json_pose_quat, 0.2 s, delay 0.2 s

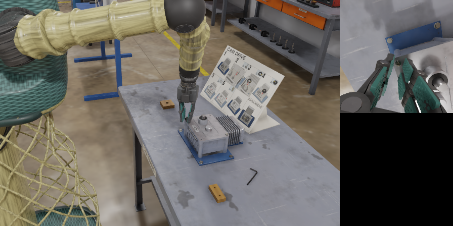R 662 -103 977, 0 0 -100, 87 -49 0, 19. Base. Camera 260 -1306 1757, 22 83 -52, 97 -25 3
{"arm": {"position": [0.662, -0.103, 0.977], "rotation": [0.001, -0.864, -0.503, -0.001], "gripper": 0.019}, "base": [0.000, 0.000, 0.000]}

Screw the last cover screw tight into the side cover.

{"arm": {"position": [0.661, -0.104, 0.977], "rotation": [0.002, -0.864, -0.504, -0.001], "gripper": 0.000}}
